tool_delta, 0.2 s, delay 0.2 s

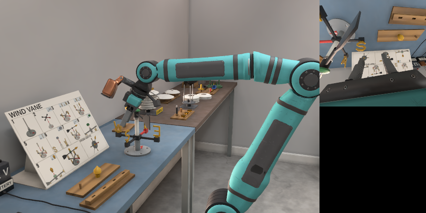R -141 357 1187, -45 89 8, -16 1 -99, 50. Camera 1340, 0 24 97, 100 1 0

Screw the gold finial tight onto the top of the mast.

R479605573485538456500
